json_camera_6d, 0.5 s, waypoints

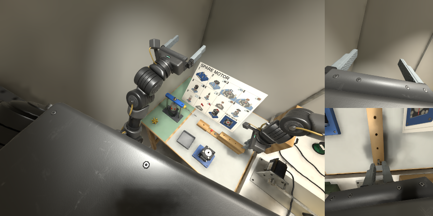R 460 205 656, 0 53 85, 55 -71 44, 17. L 96 -235 442, 68 -70 20, 71 56 -44, 110. Base. Camera 771, 0 -53 -85
{"right": {"position": [0.460, 0.205, 0.656], "rotation": [-0.836, -0.465, 0.292, 0.549, -0.709, 0.443], "gripper": 0.017}, "left": {"position": [0.096, -0.235, 0.442], "rotation": [-0.195, -0.441, -0.876, 0.707, 0.556, -0.437], "gripper": 0.110}, "base": [0.000, 0.000, 0.000]}

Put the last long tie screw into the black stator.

{"right": {"position": [0.458, 0.212, 0.668], "rotation": [-0.835, -0.466, 0.293, 0.550, -0.708, 0.443], "gripper": 0.000}, "left": {"position": [0.096, -0.235, 0.442], "rotation": [-0.195, -0.441, -0.876, 0.707, 0.556, -0.437], "gripper": 0.110}, "base": [0.000, 0.000, 0.000]}
